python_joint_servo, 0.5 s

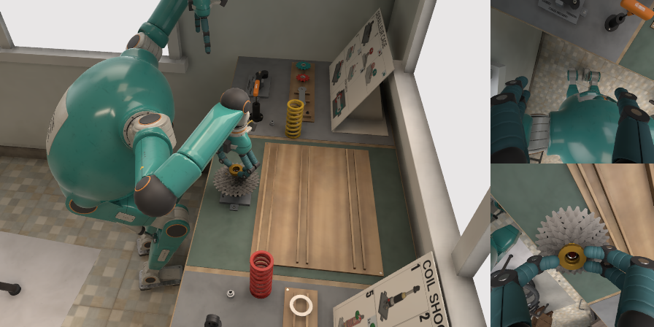R joints 131 123 -65 133 -57 104 -86, 319 -362 93, -1 0 -100, 66 -75 0, 32, tips 0 -26 128, 12 23 130, -12 23 130. L joints 161 68 -63 112 -39 111 4, 313 119 251, 0 0 -100, 0 -100 0, 126, tips 0 75 145, 12 -74 147, -12 -74 147. Torso joints 258. Base. Camera 158 -1207 958, 16 70 -70, 98 -22 0
right.servo_j([2.280, 2.147, -1.137, 2.330, -1.002, 1.818, -1.502])
right.gripper.move(0.032)
right.move_thumb(0.000, -0.026, 0.128)
right.move_index(0.012, 0.023, 0.130)
right.move_middle(-0.012, 0.023, 0.130)
left.servo_j([2.808, 1.184, -1.100, 1.957, -0.686, 1.936, 0.079])
left.gripper.move(0.126)
left.move_thumb(0.000, 0.075, 0.145)
left.move_index(0.012, -0.074, 0.147)
left.move_middle(-0.012, -0.074, 0.147)
torso.move(0.258)
base.move(0.000, 0.000, 0.000)

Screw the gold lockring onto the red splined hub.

right.servo_j([2.206, 2.160, -1.080, 2.334, -1.000, 1.792, -0.360])
right.gripper.move(0.017)
right.move_thumb(0.000, -0.017, 0.125)
right.move_index(0.012, 0.015, 0.127)
right.move_middle(-0.012, 0.015, 0.127)
left.servo_j([2.807, 1.183, -1.101, 1.957, -0.687, 1.935, 0.078])
